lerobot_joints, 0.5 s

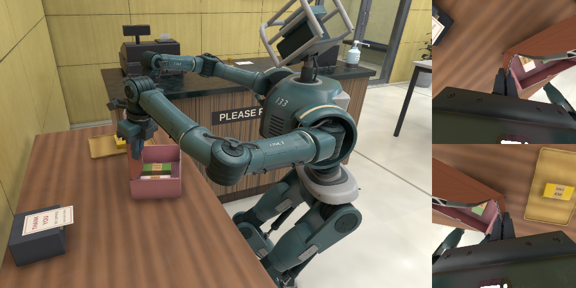R joints 102 31 -86 78 -84 91 8, 562 -137 180, 16 13 -98, 64 -77 0, 2. L joints 93 29 -72 78 -93 98 8, 563 132 178, 16 -14 -98, -65 -76 0, 2. Torso joints 282. Base. Camera 417 917 615, -10 -88 -46, -99 10 2
{"right_j1.pos": 102.2, "right_j2.pos": 30.7, "right_j3.pos": -85.8, "right_j4.pos": 77.9, "right_j5.pos": -83.7, "right_j6.pos": 90.5, "right_j7.pos": 8.2, "right_grip.pos": 2, "left_j1.pos": 93.2, "left_j2.pos": 28.6, "left_j3.pos": -71.7, "left_j4.pos": 77.7, "left_j5.pos": -93.4, "left_j6.pos": 98.0, "left_j7.pos": 8.4, "left_grip.pos": 2, "t1.pos": 281.7, "forward.pos": 0.0, "left.pos": 0.0, "turn_left.pos": 0.0}

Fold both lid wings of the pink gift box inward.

{"right_j1.pos": 103.8, "right_j2.pos": 28.6, "right_j3.pos": -87.9, "right_j4.pos": 81.1, "right_j5.pos": -86.5, "right_j6.pos": 91.0, "right_j7.pos": 33.7, "right_grip.pos": 3, "left_j1.pos": 93.8, "left_j2.pos": 27.4, "left_j3.pos": -72.8, "left_j4.pos": 81.6, "left_j5.pos": -96.3, "left_j6.pos": 98.5, "left_j7.pos": 33.6, "left_grip.pos": 4, "t1.pos": 281.8, "forward.pos": 0.0, "left.pos": 0.0, "turn_left.pos": 0.0}
